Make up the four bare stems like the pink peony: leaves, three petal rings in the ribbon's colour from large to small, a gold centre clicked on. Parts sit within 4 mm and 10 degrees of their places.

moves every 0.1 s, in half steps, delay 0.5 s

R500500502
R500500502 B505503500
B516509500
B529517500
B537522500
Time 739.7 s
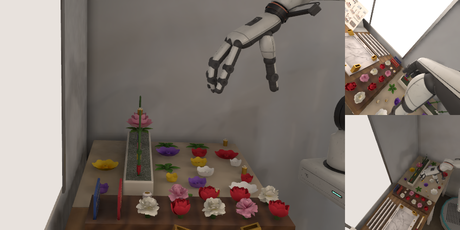C515 R550556553500600500405500468136t521485675i530648677m506649678r482650673l460647646e666499626

B537521499
B528516499
B513508500
hold
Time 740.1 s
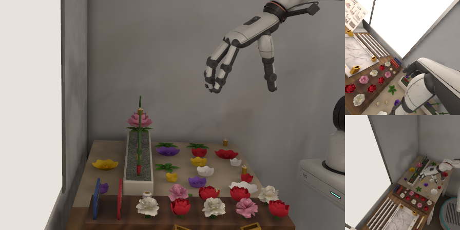C515 R547556550500600500405500468136t521484675i530648677m506649678r482650673l460647646e664499624

hold
hold
hold
hold
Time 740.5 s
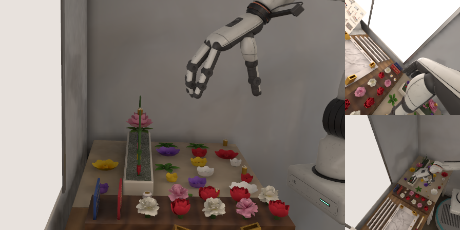C515 R535557537501600501405501468136t521484675i530648677m506649678r482650673l460647646e652499611

hold
hold
Ri499500500m500495500r500499500
Ri496500500m500466495r500478502l501493503
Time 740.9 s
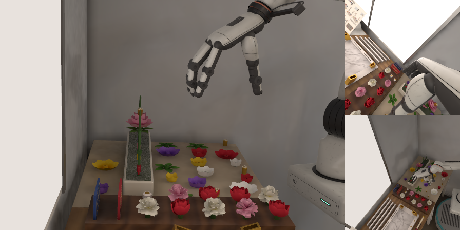C515 R536556538500600500405500468136t521484675i530649677m506649678r482650673l460647646e652499610

Ri494500500m501428470r500439488l503462509
Ri493500499m502429444r503415448l509420487
Rm503459441r503438427l509420448
Rm502486467l505457436
Rm501497489r501497479l501492459
Rm500498493r501500496l501502484
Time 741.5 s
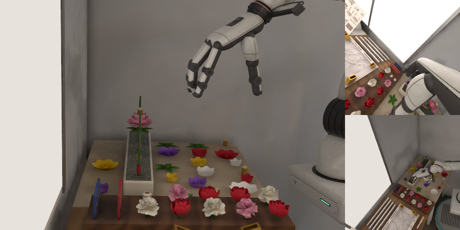C515 R536556538500600500405500468130t521485675i527648677m506623675r482633674l461640649e652499610

Rt500501500i499500500r501501494l501501494
R496494506t500507501i500494500
R489488515t500512501i500490500r500501496l500501499
R473488529t500515501i501489500
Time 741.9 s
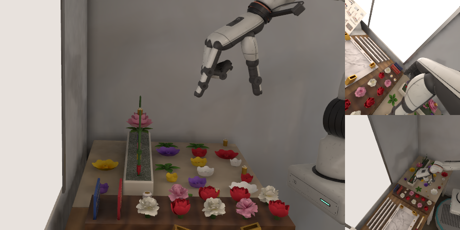C515 R536556538500600500405500468098t521484675i522644678m508564613r485556603l469553602e652499610

R458496544500502500500t500513500i500489499
R452514550500508500500t500512500i500489500
R452534550500514500500t500512500i500488500
R458558540500518500500t500512500i500487497
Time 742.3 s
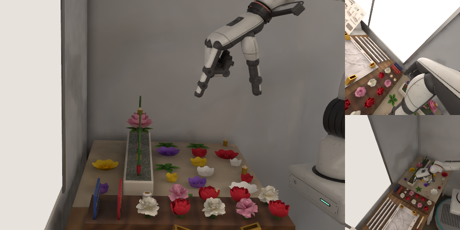C515 R536556538500600500405500468093t522487676i521641678m508562606r486557595l470555585e652499610

R464580534500522502500t500511500i500488493
R471592525502526502500t500509496i501488484
R477596519502528502500t500509490i502488482
R479598515500526502500t501510483i502490488
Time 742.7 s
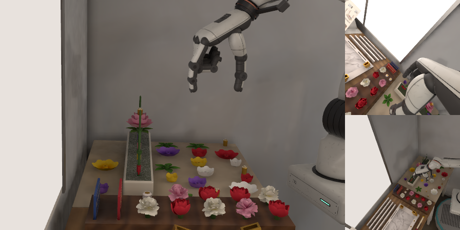C515 R528556546501600500404501471067t522505677i521625678m508562606r486557594l470556585e650498607

R479598515500526502500t500506487i501490495
R483600515502528502500t501504489i501494499
R486600511502526502500t501508494i501495500
R490602506502526502500t501511497
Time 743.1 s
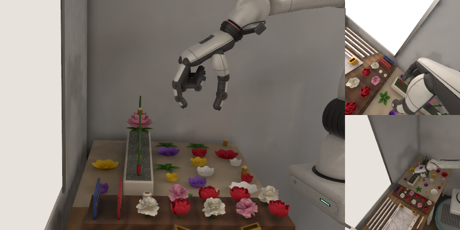C515 R519574554502600500401502489040t522522674i522604665m508562606r486557594l470556585e644498604

R494602504500524502500t501509499i500498500
R498600502500522504500t500496501i500498499m500500499r500500499l500500499
R500598502502520504500t500497500i500499500m500501500l501500500
R502588500502514502500t501503499m500500501
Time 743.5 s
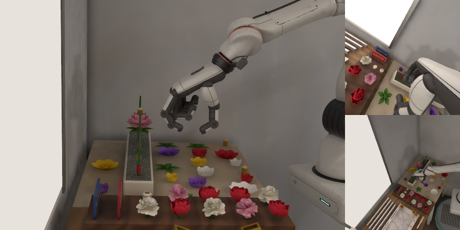C515 R515593557502600500400502507026t523530658i524594657m509562605r486557594l470556585e637497601

R502572500t500504498i500498499m500500499r500500499l500500499
R504552500t501503500i500500499m500500501r500500501l500499500
R502534500t500501500i500499500m500501500r499500500l500499500
R502516500t500502500i500498500m500500497r500501497l500501498
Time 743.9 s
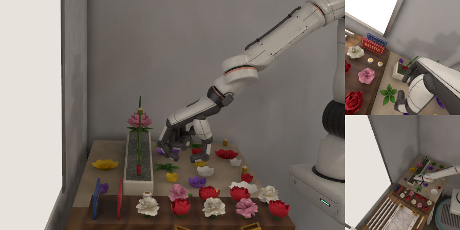C515 R513615559502600500403501525016t524539655i525591657m509562605r486557594l470556585e626499595

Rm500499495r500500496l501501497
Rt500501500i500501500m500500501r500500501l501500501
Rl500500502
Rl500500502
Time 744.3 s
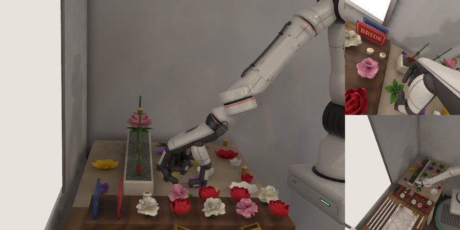C515 R513632559501600501405501531014t524540654i525590656m509562605r486557593l470555584e616501590

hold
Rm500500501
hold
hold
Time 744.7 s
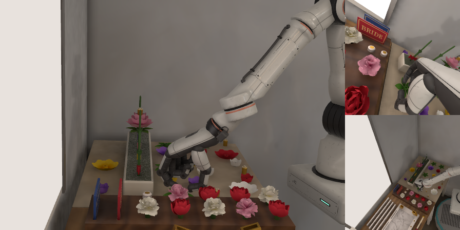C515 R513634559501600501405500531012t524542654i525590656m509561603r486557592l470555583e615501589

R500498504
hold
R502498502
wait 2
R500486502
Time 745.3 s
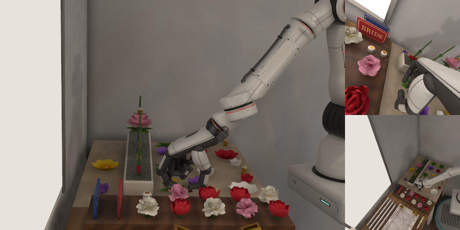C515 R513634559501600501405500530013t524542654i525591657m509562605r486557594l470556584e615501589

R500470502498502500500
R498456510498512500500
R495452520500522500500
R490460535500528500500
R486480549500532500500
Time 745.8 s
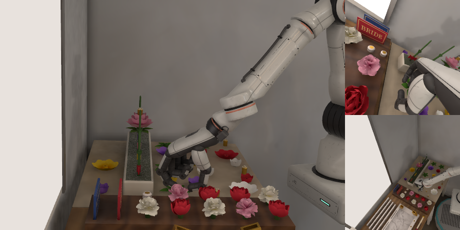C515 R513634559501600501405500530013t524542654i525591657m509562605r486557594l470556584e615501589

R485504553500536500500
R486524551502536500500
R492538536502532500500
R495542524502526500500
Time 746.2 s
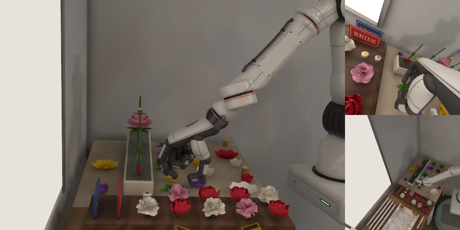C515 R512625562500600500409500541013t524542654i525591657m509562605r486557594l470556584e619500592

R499536512502518500500
R500524504
R502512500500502500500
hold
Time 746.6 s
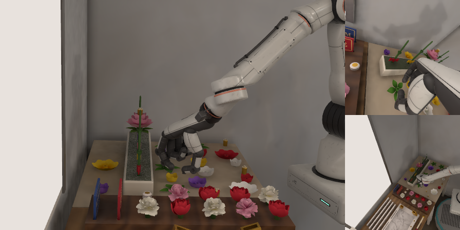C515 R509626571500600499421501561013t524542654i525591657m509562605r486557594l470556584e615501591

hold
hold
R502512502
R502522502
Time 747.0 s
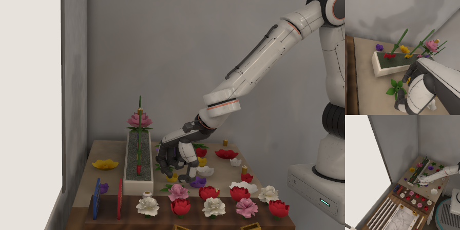C515 R508633574501600500430500571013t524542654i525591657m509562605r486557594l470556584e609504588

R500526502
R500520500
R502514500
R502506500
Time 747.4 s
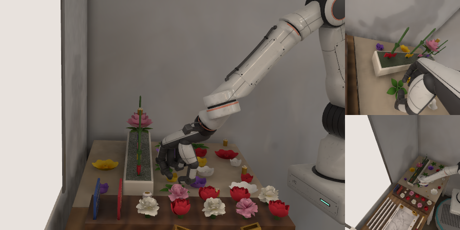C515 R508634574501600500430501571013t524542654i525591657m509562605r486557594l470556584e608504588

R500502502
hold
hold
Rt500502500i500497500
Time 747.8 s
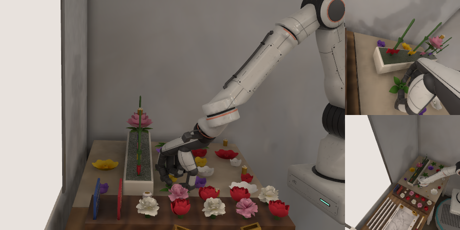C515 R509640574501600500430501571013t524542654i525591657m509562605r486557594l470556584e605505586

Rt500505500i500495500
hold
Ri500495500
Rt500502500i500495500
Rt500502500
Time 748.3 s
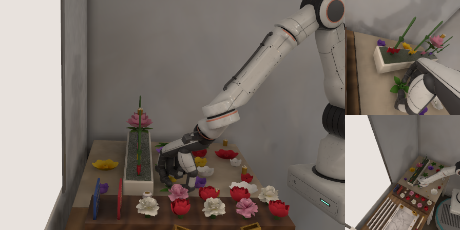C515 R508640574501600500430501571013t524542654i525591656m509562605r486557594l470556584e604506586

Rt500503500i501495500
Rt500503500
Rt500499500i500499500
Rt500501499i500499499m500500498r500500498l500500499
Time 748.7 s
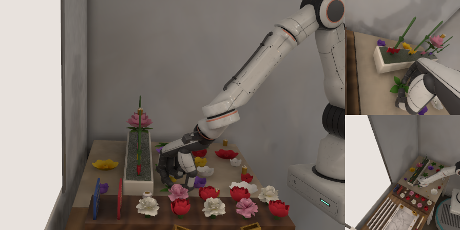C515 R508640574501600500430501571005t524547654i525585656m509562605r486557594l470556584e604506586

Rm500500496r500500496l500500497
Rt500503499i500498499m500500495r500500496l501500496
R502498500m500500496r500501496l501501496
R502490500m500500496r500501497
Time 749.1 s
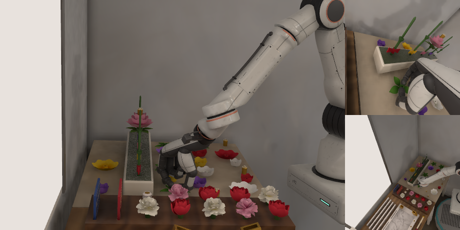C515 R508640574501600500430501571001t524549655i526582657m509562605r486557594l470556584e604506586

R502480502r500501497l500501498
R500462502
R500446502500502500500
R500426502500508500500
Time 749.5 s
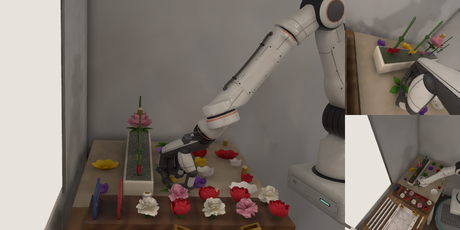C515 R508640574501600500430501571001t524549654i526582656m509562601r486557590l470556581e604506586

R498408502500516500500
R496398504500524500500
R494396504500528500500
R488398507500528498500
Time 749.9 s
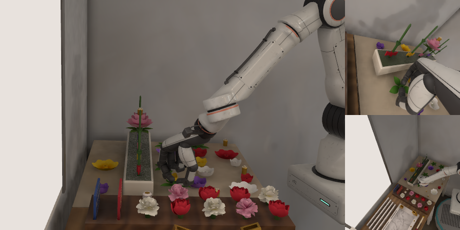C515 R508634574501600500430500571001t524549654i526582656m509562598r486558586l469557578e607504587

R482396509500528498500
R475404515502528498500
R465410522502530498500
R451420532500528498500
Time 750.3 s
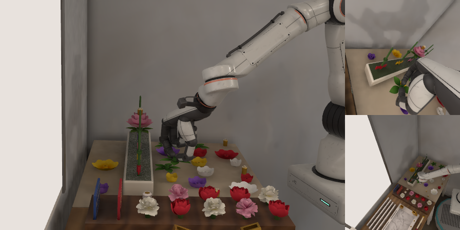C515 R508615575500600500441500580001t524549654i526582656m509562598r486558586l469557578e614502590

R440430541500526498500
R440448545502522500500
R444468543502518500500
R446490539
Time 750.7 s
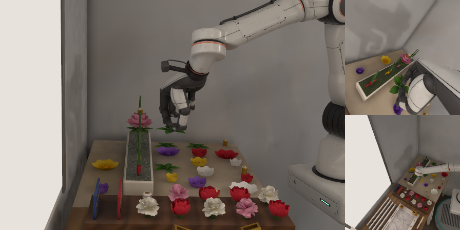C515 R503593577500600500459500591001t524549654i526582656m509562598r486558586l469557578e614502590

R448508537
R463518526500500502500
R481516513
R494508504
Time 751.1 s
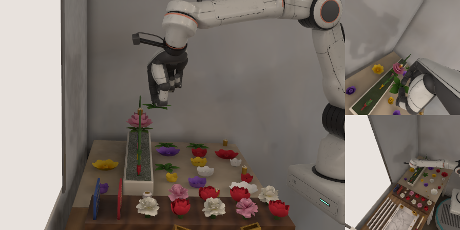C515 R489579586501600500478500598001t524549654i526582656m509562598r486558586l469557578e599508588

R500502502
hold
hold
R500504502
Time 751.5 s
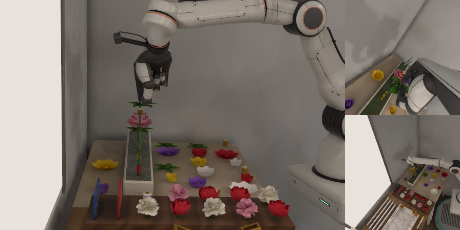C515 R481582591501600500479501598001t524549654i526582656m509562598r486558586l469557578e592512588

R498508502
R498512500
R500512500
R502514500
R502518502
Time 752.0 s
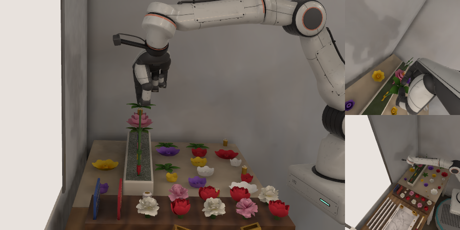C515 R480582591500600500479500598001t524549654i526582656m509562598r486558586l469557578e592512588

R502524502
R502530502
R502532500
R502532500
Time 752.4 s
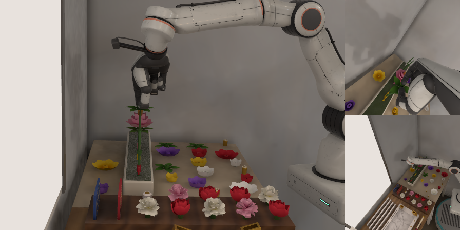C515 R480585591500600500479500598001t524549654i526582656m509562598r486558586l469557578e591512588

R502528500
R502524502
R502516502
R502512500
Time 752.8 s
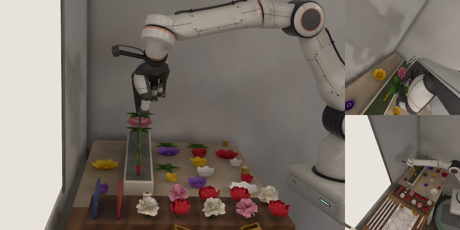C515 R480590592501600500479500598001t524549654i526582656m509562598r486558586l469557578e591512588

R502504500
R502500502t501502499i500499500
R502498502t500501500
Rt500499500i500501500
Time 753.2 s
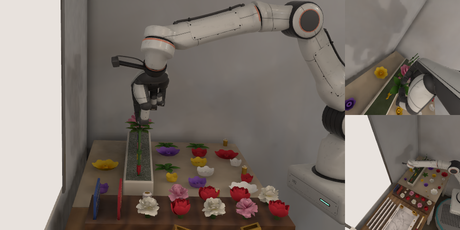C515 R480597592500600500479500598001t524549654i526582656m509562598r486558586l469557578e590513588

Rt500498500
Rt500498500i500502500
Rt500497500i500503500
Rt500494500i499507500m500500503r500500503l500499502
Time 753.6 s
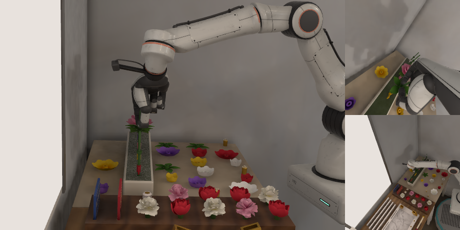C515 R480599592500600500479500598001t524549654i526582657m509562598r486558586l469557578e590513588

Rt500495500i499506500l501498503
Ri499504500m500499505r500498504l501498504
Rm500500503r500500503l500500502
Rm500500503r500500503l500500502
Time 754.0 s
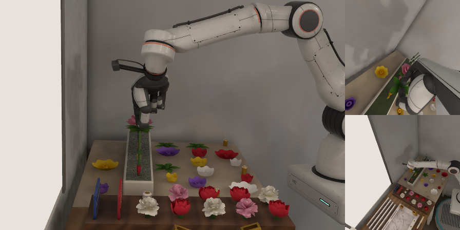C515 R480599591500600500479500598003t524548655i526583657m509562598r486558586l469557578e590513588

Rm500501503r500500503l500500502
hold
hold
R502486500
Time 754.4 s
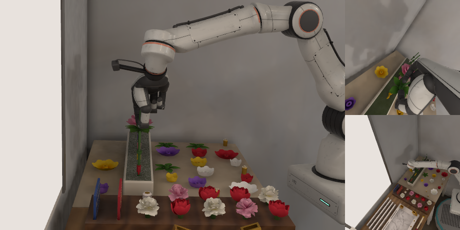C515 R480599591500600500479500598012t524542654i525590657m509561602r486557590l470555582e590513588

R502474502
R506464508
R515466517
R523474527
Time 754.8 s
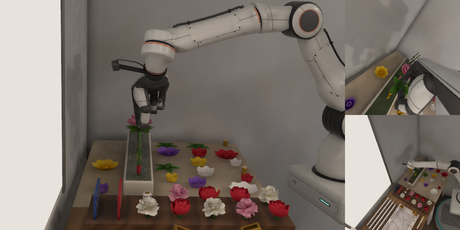C515 R480599591500600500479500598013t524542654i524591657m509562605r486557594l469555584e590513588

R532484539500502500500
R543496556500508502500
R553504572500516502500
R554514582500522504500
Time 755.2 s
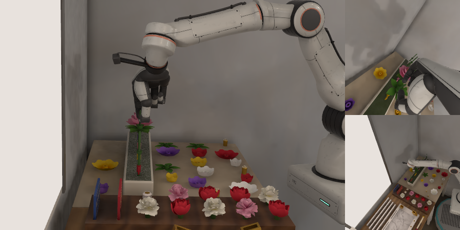C515 R481592593500600500479500598013t524542654i524591657m509562605r486557594l469555584e592511589

R550524588500526506500
R536534590500526506500
R525540595500528504500
R515540597502530504500
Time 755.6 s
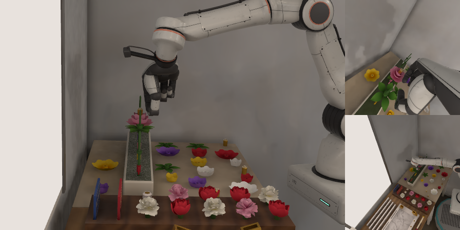C515 R488591603499600500483500599013t524542655i524591657m509562605r486557594l469555584e598508592

R507538598502532506500
R505534598502532506500
R505530598504530506500
R507530600504530508500
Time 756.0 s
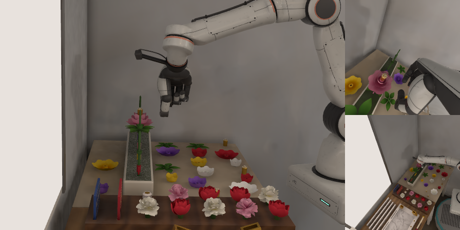C515 R497597622495600499502501600013t524542655i524591657m509562605r486557594l469555584e605504598

R509532598504530508500
R509538596506530506500
R508546590506528506500
R508560580506528506500
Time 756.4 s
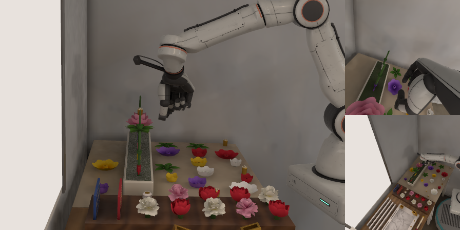C515 R498605643491600501525501597013t524542655i524591657m509562605r486557594l469555584e599506603

R507568564504526506500
R506572542504520504500
R505566524504516504500
R504548508504510502500
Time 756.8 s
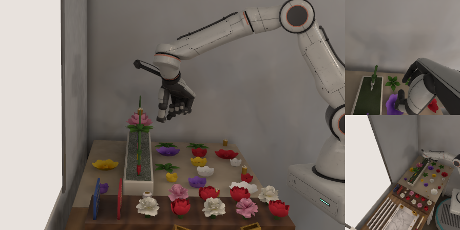C515 R499614665487599506546500589013t524542654i524591657m509562605r486557594l469555584e592511610

R502528500502504502500
R500512498
hold
hold
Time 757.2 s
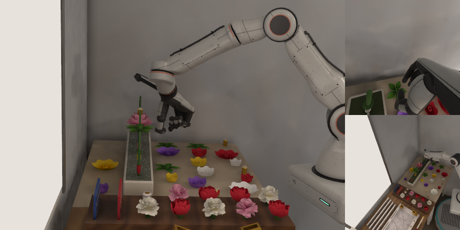C515 R500629678485598511561500579013t524542654i524591657m509562605r486557594l469555584e583518616

hold
hold
hold
R504498498
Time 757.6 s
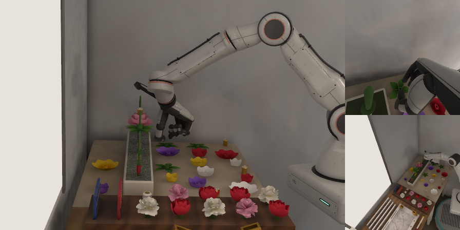C515 R500635678484598513564500577013t524542654i524591657m509562605r486557594l469555584e580521618

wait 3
R504508498
R504520498
R502524500
R500520500
R502512500
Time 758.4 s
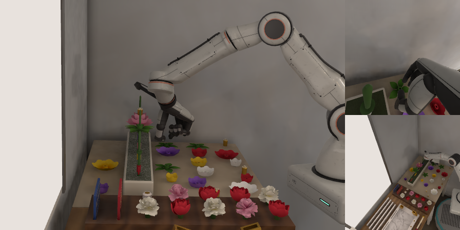C515 R500635678484598513564500577013t524542654i524591657m509562605r486557594l469555584e580521617

R502506500
R502502500
Rt500503500i500497500
Rt500505500i500495500
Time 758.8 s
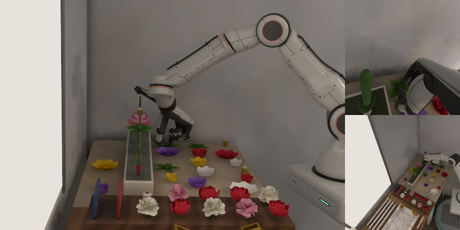C515 R500639678485598513564500577013t524542654i524591657m509562605r486557594l469555584e579523618

hold
Ri500495500
Rt500502500i500495500
hold
Rt500503500i501495500
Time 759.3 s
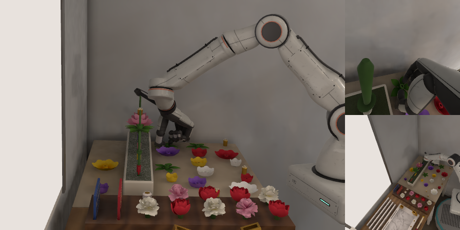C515 R500640678484598513564500577012t524543654i525590656m509562605r486557594l469555584e578523618

Ri500501500
Rt500499500i500500499
Rt500500499i500498499m500500498r500501498l501501498
Rm500500495r500500496l501501497
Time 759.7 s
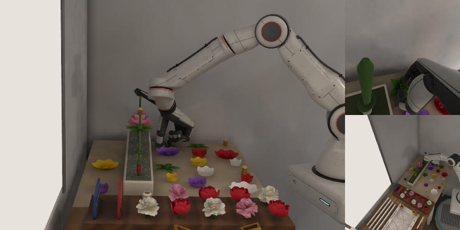C515 R500641678484598513564500577004t524547654i525584656m509562605r486557594l469555584e578523618

Rt500501500r500500496l501501496
R502498500m500500495r499500496l500501497
R502490500r499501497l500501497
R502478500m500500497r500501497
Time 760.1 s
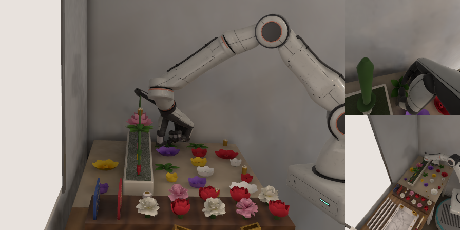C515 R500641678484598513564500577002t524549654i526583656m509562605r486557594l469555584e578523618

R502456500500498500500t500502500i500498500r500501498
R502436500500494500500
R500414500500484500500
R498400498500476500500t500503499i500497499
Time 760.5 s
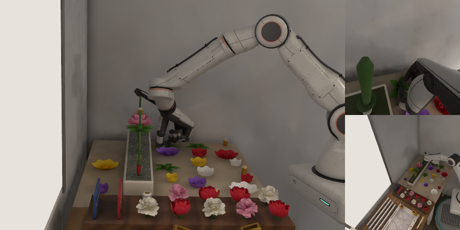C515 R501641678484598513564500577002t524548654i526581656m509562600r486557589l470557580e578523618

R496390498500472500500
R494390498500470500500
R486392497500468500500t500501501i500499501m499500509r500499508l501498507
R478394493500468500500t500504501i500496501
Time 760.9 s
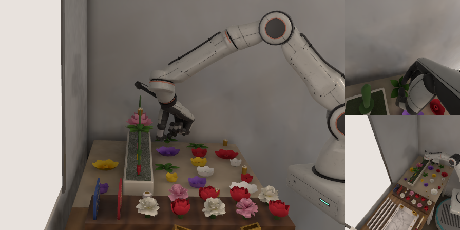C515 R500632678484598512562500578002t524549654i526581657m509562597r486558586l470557578e581520617

R467416488500472500500l500499505
R455436486502476502500t500505500i501496499r500500501
R443456483500480502500t500504500
R461478486500488500500t500504500
